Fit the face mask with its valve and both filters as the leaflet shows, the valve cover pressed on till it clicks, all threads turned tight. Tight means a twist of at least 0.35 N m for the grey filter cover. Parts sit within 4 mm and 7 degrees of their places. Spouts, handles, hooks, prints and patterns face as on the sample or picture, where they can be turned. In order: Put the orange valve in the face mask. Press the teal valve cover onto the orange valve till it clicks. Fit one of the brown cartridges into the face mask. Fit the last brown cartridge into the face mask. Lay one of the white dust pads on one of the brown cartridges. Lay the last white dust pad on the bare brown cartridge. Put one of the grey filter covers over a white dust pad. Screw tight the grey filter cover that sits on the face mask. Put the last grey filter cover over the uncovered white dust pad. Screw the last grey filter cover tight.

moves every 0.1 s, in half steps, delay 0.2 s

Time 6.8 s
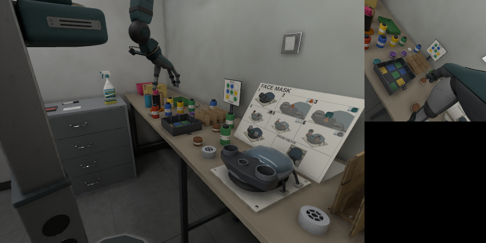C521 R481534453499600501574500568096t515488623i521606624m504606625e470393437

hold
B500500502
B500500508
B500500516
B500500525
B500500533
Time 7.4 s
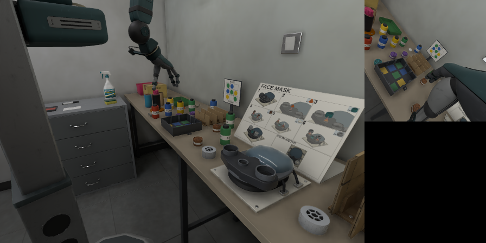C521 R479534454499600501572500569096t515488623i521606624m504606625e469393438

B500500540
B500500546
R499500502 B500500553
B500500559
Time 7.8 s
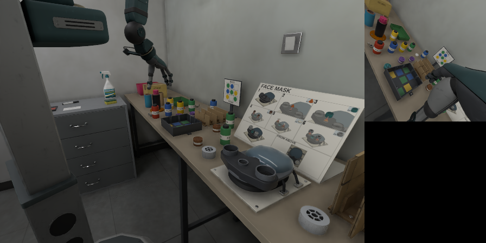C521 R470534462499600500564500577096t515488623i521606624m504606625e462393445

B500500565
R498500499 B500500569
B500500573
B500500577
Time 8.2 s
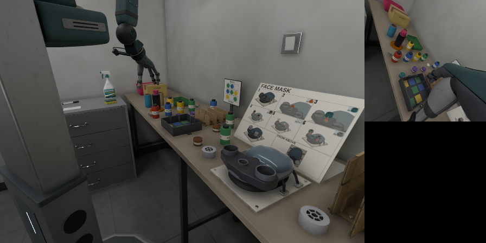C521 R454534472499600500548500588096t515488623i521606624m504606625e448393454

B500500580
B500500582
B500500583
B500500584
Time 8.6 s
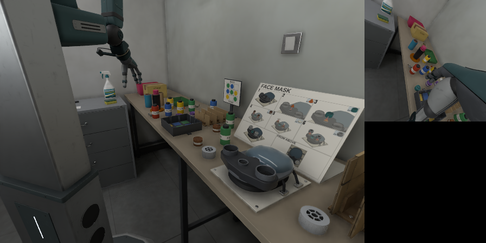C521 R431534480499600500525500597096t515488623i521606624m504606625e430393461

B500500584
B500500582
B500500580
B500500577
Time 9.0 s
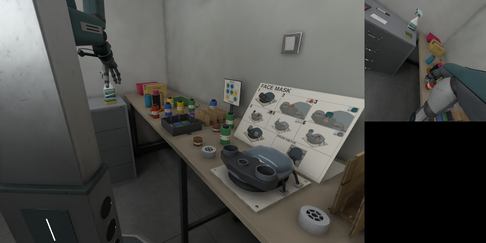C521 R405534482499600500500500600096t515488623i521606624m504606625e410393463

B500500574
B500500569
B500500564
B500500559
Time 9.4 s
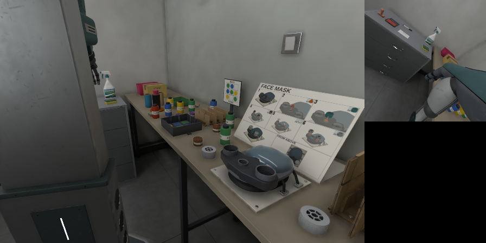C521 R383534478499600500478500598096t515488623i521606624m504606625e391393461

B500500553
B500500546
B500500539
B500500532
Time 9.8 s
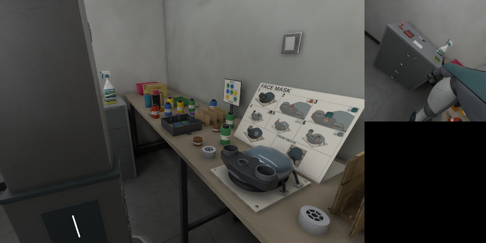C521 R368534473499600500463500593096t515488623i521606624m504606625e378393457

B500500524
R502500500 B500500516
R502500502 B500500508
B501500499
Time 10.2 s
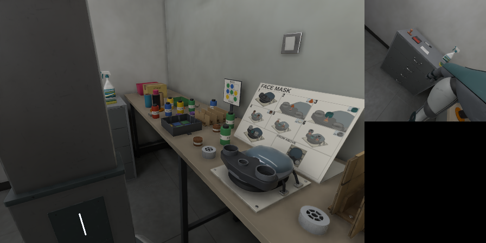C521 R361534469499600500456500590096t515488623i521606624m504606625e373393454

B504500489
R500500500 B508500478
R500500502 B512500467
B515499457
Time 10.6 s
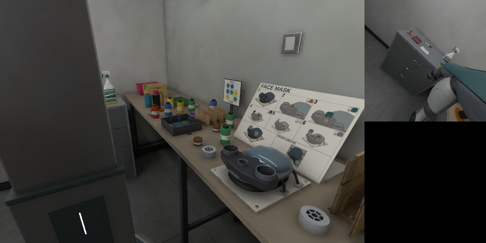C521 R363534472499600500458500591096t515488623i521606624m504606625e374393457

R502500502 B519499447
B522499441
B524499435
B526498428
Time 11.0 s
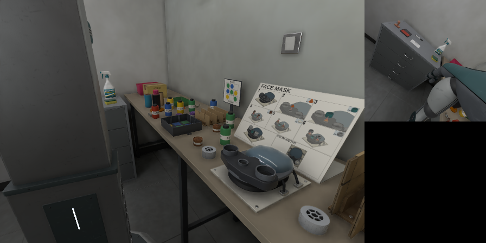C521 R374534485499600500472500596096t515488623i521606624m504606625e383393469

B528498423
B529498422
B529498421
R502500499 B529498420
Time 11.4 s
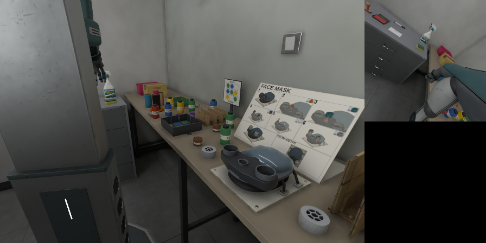C521 R394534502499600500494500600096t515488623i521606624m504606625e399393484

B528498423
B527498427
B525498431
B523498437
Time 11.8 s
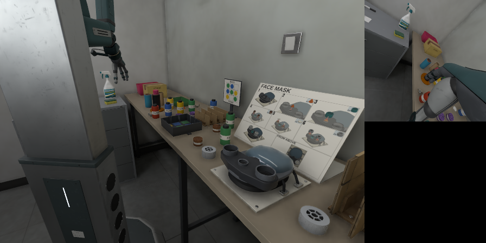C521 R419534514499600500518500598096t515488623i521606624m504606625e419393495

B520498446
B517499455
R499500499 B514499464
B510499472
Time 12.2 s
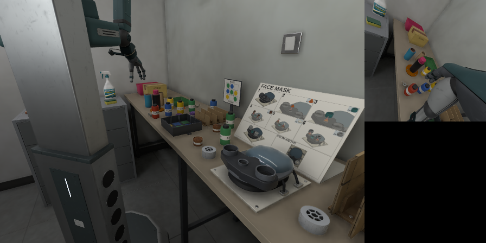C521 R438534519499600500534500594096t515488623i521606624m504606625e435393500

B506499483
R499498499 B502499493
hold
hold
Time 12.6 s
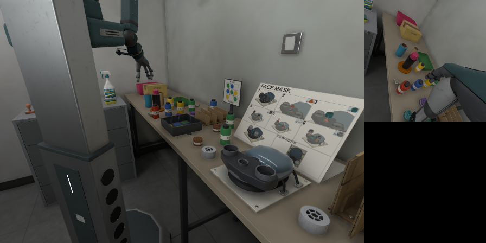C521 R444534520499600500540500592096t515488623i521606624m504606625e441393501

hold
hold
B500500500
Ri499500500m500492500
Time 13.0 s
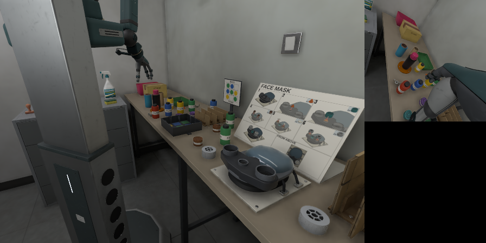C521 R444534520499600500540500592096t515488623i521606624m504606625e441393501

Ri497500500m500470494
Ri495500500m501447474
Ri495500500m502449454
Rm502471458
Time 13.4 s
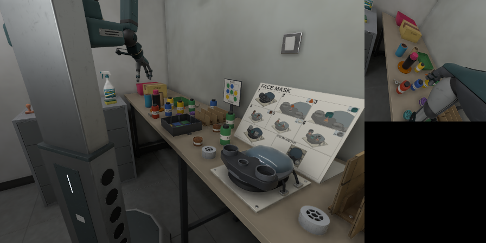C521 R444534520499600500540500592086t515488623i518605624m505573617e441393501

Rm501491475
hold
hold
R510498515500502500500t500504501i500493501
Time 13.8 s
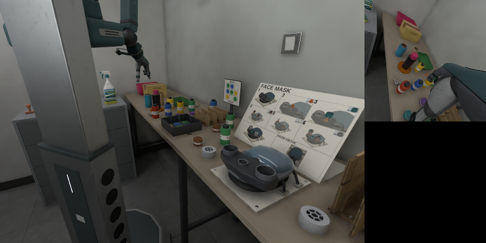C521 R444534520499600500540500592072t515488623i515605624m506544575e441393501

R525496535501504501500t500511501i500483498
R541496555501508501500t500514501i500484497
R555494570500510503500t500512498i500485487
R562492580502512504500t500510493i501487485
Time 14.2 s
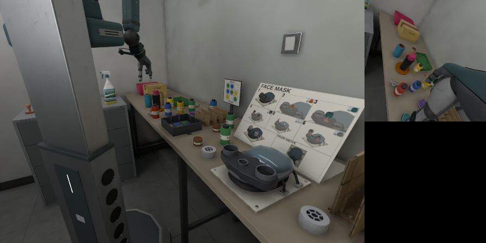C521 R449533526499600501542500591053t515498624i515589623m506543574e442392500

R565490583503512503500t500512485i501490488
R566490584503510503500t500511485i501490495
R568490585503510503500t501511489i501491499
R566492584503510503500t501511495i501495500
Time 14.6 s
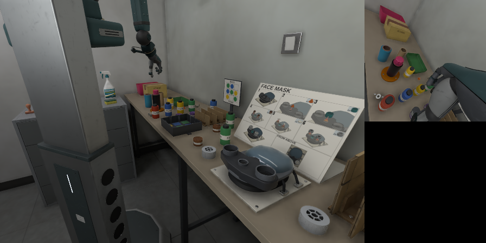C521 R462531544496600502550500587030t516514611i516574608m506543574e445393499

R566492584503508503500t501510498i500497500
R565492586503508503500t500502499i501494498m500500499
R566492584503508503500t500498500i500499500m501500500
R566492584503508503500t500501500m500501500
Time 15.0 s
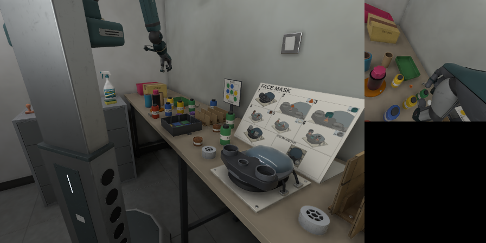C521 R476530563494600504556501583016t517525606i517567607m506543574e448398501

R566490584503508503500t500502500i500501500m500500501
R566490584504508501500t500508498i501492497m500500498
R565492583504506501500t501502500i500501500m500499500
R559492577503506503500i500502501
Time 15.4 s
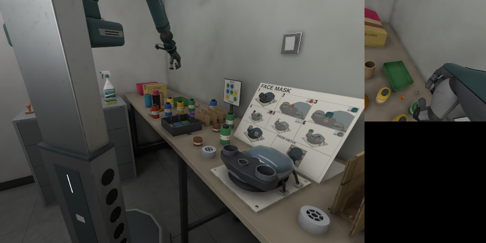C521 R491528582492600505561501579013t517526606i518565607m506544574e453408505

R553494569503506503500t500498501m500500501
R540494551503504500500
R525496532503502500500
R512498514
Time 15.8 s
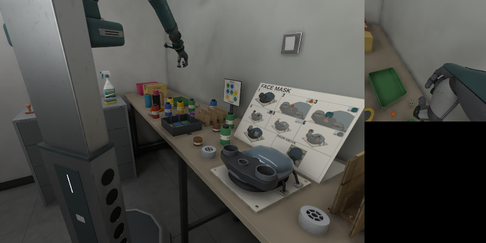C521 R502527597490599507564501577014t517526606i518567608m506543574e456420509

hold
hold
hold
R501502501
R501510501e500512500
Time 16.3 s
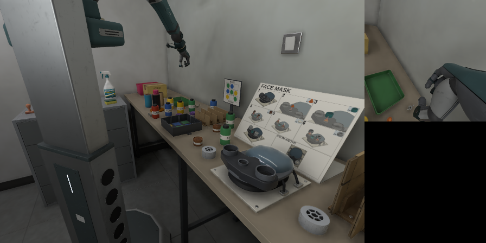C521 R503526598490599507564501577014t517526606i518567608m506543574e456422509

R500524500e500522500
R499536499e500532500
R500544500e501542501
R500546500e500544500
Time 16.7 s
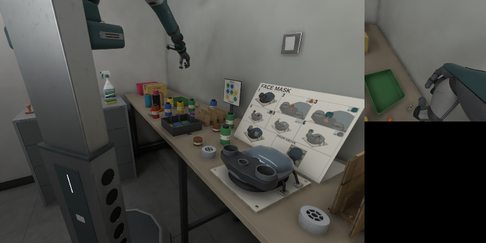C521 R503531598490599508564500577014t517526606i518567608m506543574e457426509

R500542500e500542500
R500540500e500540500
R500536500e500536500
R500534500e500534500
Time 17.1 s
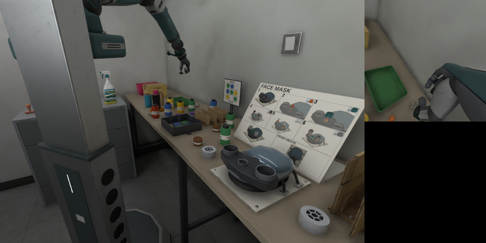C521 R503541599490599508564500577014t517526606i518567608m506543574e457436510

R500534500e500534500
R500532500e499532499
R501536499e500536500
R501536499e500536500
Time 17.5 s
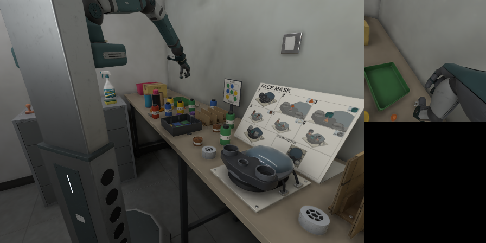C521 R503548599490599508564500577014t517526606i518567608m506543574e457443510

R500534500e500534500
R500532500e499534499
R500538500e499538499
R500540500e500540500
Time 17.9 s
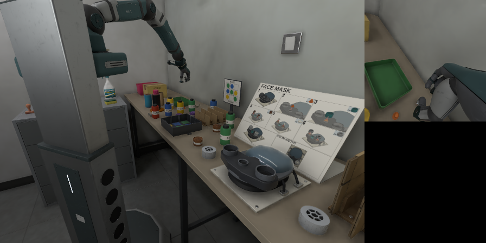C521 R503556599490599508564500577014t517526606i518567608m506543574e457451510

R500538500e500538500
R500538500e500538500
R500536500e500536500
R500528500e499530499
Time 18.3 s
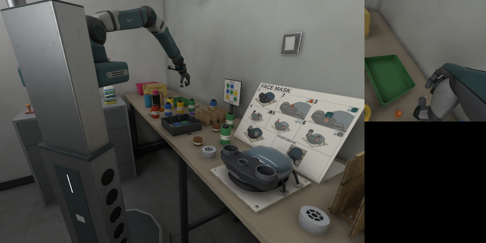C521 R503565598490599508564500577014t517526606i518567608m506543574e457459510

R500518500e498522496
hold
hold
hold
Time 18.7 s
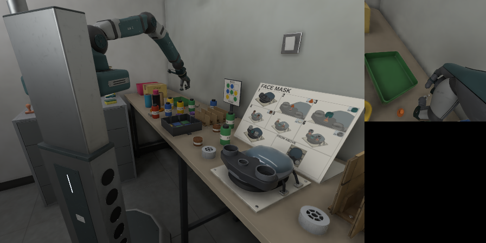C521 R503569598490599508564500577014t517526606i518567608m506543574e456464509

hold
hold
R500518497
R500536494
R501556493
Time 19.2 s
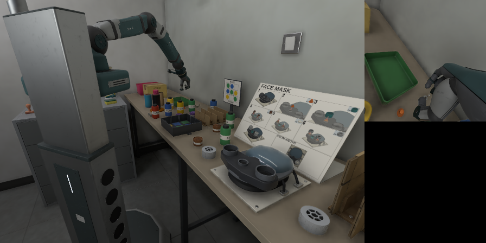C521 R503569599490599508564500577014t517526606i518567608m506543574e457465509

R501566493
R501572493500502500500
R501566493
R501550493
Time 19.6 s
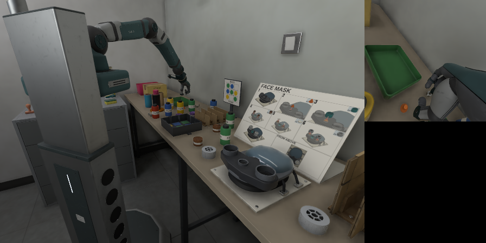C521 R503581597490599507564501576014t517526606i518567608m506543574e458474511

R501530496501500499500
R500516497
hold
hold
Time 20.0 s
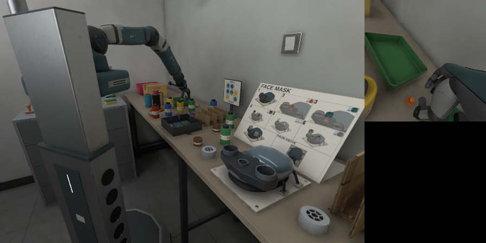C521 R503591596491599508565500576014t517526606i518567608m506543574e459480512

hold
R499518501
R497538503
R496546504
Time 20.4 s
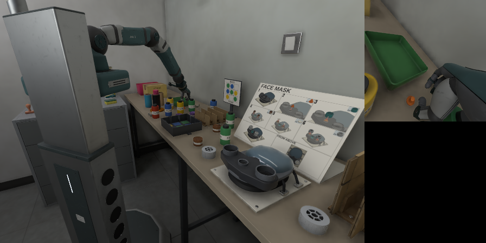C521 R503592596491599508565500576014t517526606i518567608m506543574e459481512

R496540504500500500500
R496534502
R497526500
R499516501
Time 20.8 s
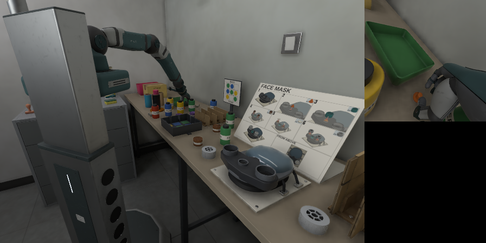C521 R503601597490599508565500576014t517526606i518567608m506543574e458490512

hold
hold
hold
Rt500505500i500495500
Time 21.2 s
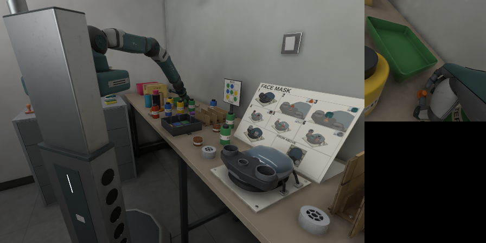C521 R502603597490599508565500576014t517526606i518567608m506543574e458492512

hold
Ri500495500
Ri501495500
Rt501502500i501495500
Ri501495500
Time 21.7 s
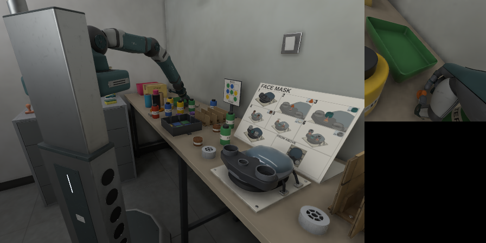C521 R502603597490599508565500576007t517531607i518562608m506543574e458492512

Rt500503500i500495500
Rt500504500i500495500
Rt500500499i500499499
Rt501502497i501497497m500500498
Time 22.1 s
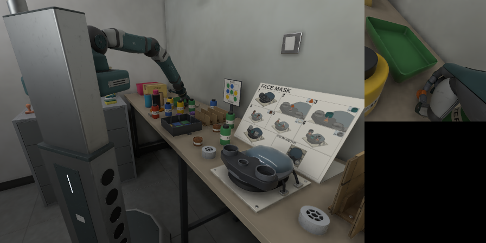C521 R502603597490599508565500576002t518533607i518557608m506543574e458492512

Rt501505496i501495496m500500497
Ri501496498m500500497
Rt500505499i501495498m500500497
Rm500500497
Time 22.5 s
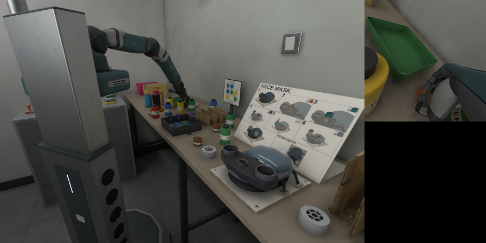C521 R502603597490599508565500576001t518534605i519556607m507543572e458492512

Ri501494497m500500497
Rm500500497
hold
R500488500m500500497
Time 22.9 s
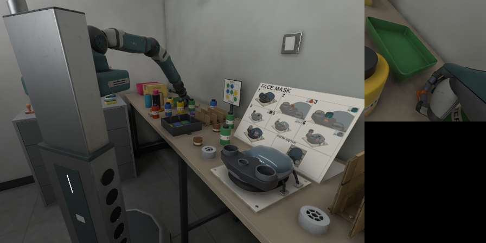C521 R502603597490599508565500576001t518534606i519556608m507543568e458492512

R500468497
R502444489m500500497
R505422474500502500500
R507410460500504500500
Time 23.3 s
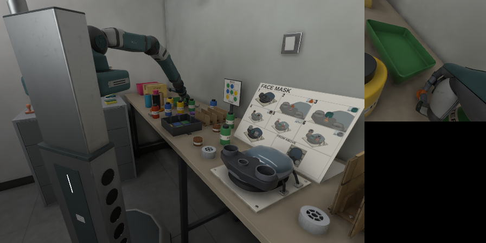C521 R502599597491599508565500576001t518534606i519556608m507543565e459485512

R511408447499506501500m500501499
R515422429499508501500
R518440410499510501500
R521460399499512501500
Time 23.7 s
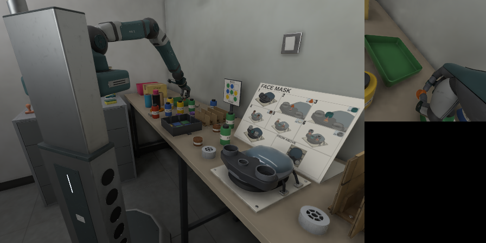C521 R504580587491599509567500574001t518534606i519556608m507544563e459462506

R523476393499514501500
R523488390499516501500
R525494389499516501500
R525498389499516499500
